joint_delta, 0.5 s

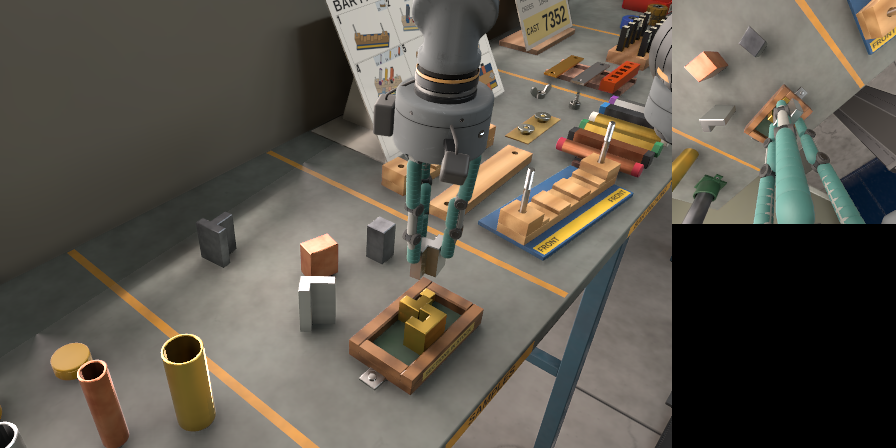R joints 17 -41 20 135 -8 28 37, 450 62 110, 0 -1 -100, -33 -95 0, 34. Torso joints 818. Base. Camera 275 632 567, 38 -71 -59, -88 -47 0

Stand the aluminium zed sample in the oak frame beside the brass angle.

R492477509504516483621466 B500500500
